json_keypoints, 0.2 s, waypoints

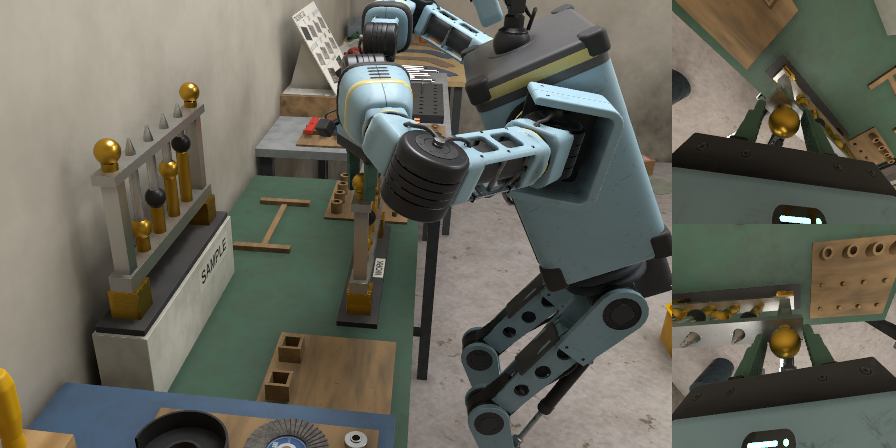R 378 -102 268, 0 0 -100, 16 -99 0, 51. L 376 237 266, 0 0 -100, 57 -82 0, 50. Base. Camera 264 1311 718, 13 -89 -44, -99 -15 0
{"right": {"points": [377.2, -102.1, 387.9, 371.7, -67.2, 267.9, 383.3, -136.8, 267.9]}, "left": {"points": [376.4, 236.5, 386.0, 396.1, 207.6, 266.0, 356.1, 265.5, 266.1]}, "base": [0.0, 0.0, 0.000]}

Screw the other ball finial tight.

{"right": {"points": [376.9, -101.1, 387.9, 358.3, -72.3, 267.6, 396.7, -131.5, 268.2]}, "left": {"points": [376.3, 236.7, 386.0, 406.8, 219.3, 266.0, 345.4, 253.8, 266.1]}}
